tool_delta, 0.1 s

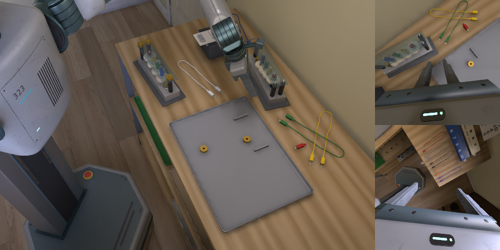R -312 562 39, 0 100 0, -26 0 -97, 128. L 210 895 817, 42 91 -3, -8 0 -100, 37. Base. Camera 1789, -2 80 59, 100 2 0

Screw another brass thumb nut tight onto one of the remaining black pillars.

R500500500500500500500 L485567518503500493500 B500500500
